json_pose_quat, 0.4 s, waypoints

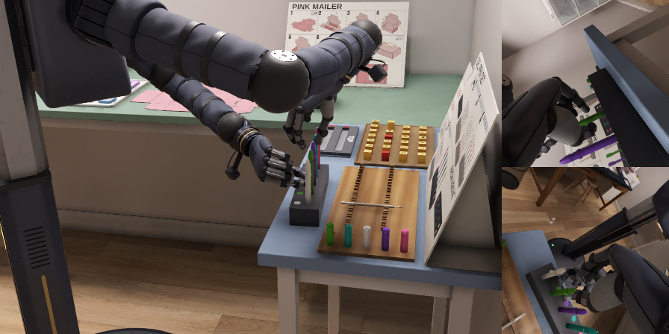R 415 -307 165, 3 16 -99, -99 15 0, 20, tips 15 29 125, 24 64 125, 6 65 126, -10 40 66, -22 39 60. L 410 -286 71, 70 -67 -26, 69 72 0, 9, tips 15 -30 124, 15 -64 125, 6 -44 74, -10 -41 66, -22 -39 59. Base. Camera -205 -1308 615, 40 83 -39, 89 -45 -5
{"right": {"position": [0.415, -0.307, 0.165], "rotation": [0.063, -0.651, 0.754, 0.053], "gripper": 0.020, "thumb": [0.015, 0.029, 0.125], "index": [0.024, 0.064, 0.125], "middle": [0.006, 0.065, 0.126], "ring": [-0.010, 0.040, 0.066], "little": [-0.022, 0.039, 0.060]}, "left": {"position": [0.410, -0.286, 0.071], "rotation": [0.565, 0.295, 0.736, -0.226], "gripper": 0.009, "thumb": [0.015, -0.030, 0.124], "index": [0.015, -0.064, 0.125], "middle": [0.006, -0.044, 0.074], "ring": [-0.010, -0.041, 0.066], "little": [-0.022, -0.039, 0.059]}, "base": [0.000, 0.000, 0.000]}

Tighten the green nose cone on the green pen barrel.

{"right": {"position": [0.423, -0.300, 0.160], "rotation": [0.005, -0.877, 0.480, 0.006], "middle": [0.007, 0.065, 0.126]}, "left": {"position": [0.409, -0.286, 0.071], "gripper": 0.008, "thumb": [0.015, -0.029, 0.124], "middle": [0.006, -0.043, 0.073], "little": [-0.021, -0.039, 0.060]}}
